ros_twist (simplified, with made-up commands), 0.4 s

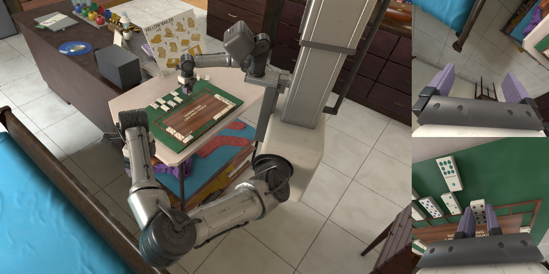R 560 -434 58, 0 0 -100, -41 -91 0, 23. L 437 281 303, 0 0 -100, 0 -100 0, 94. Base. Camera 90 761 1010, 20 -67 -72, -95 -31 3

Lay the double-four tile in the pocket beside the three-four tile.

right_twist: {linear: {x: 0.025, y: 0.259, z: 0.015}, angular: {x: 0.00, y: 0.00, z: 0.02}}
right_gripper: {position: 0.018}
left_twist: {linear: {x: 0.000, y: 0.000, z: 0.000}, angular: {x: 0.00, y: 0.00, z: 0.00}}
left_gripper: {position: 0.094}
cmd_vel: {linear: {x: 0.000, y: 0.000}, angular: {z: 0.000}}
